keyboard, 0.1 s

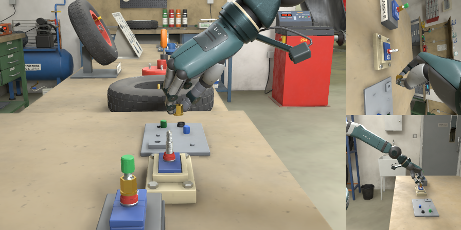R 9 147 591, -30 84 45, -83 0 -56, 1, tips 15 36 124, 16 59 125, 7 44 63. Camera 240, 0 26 96, 100 1 0

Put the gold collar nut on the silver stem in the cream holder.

> a3 r2 s18 q2 x1
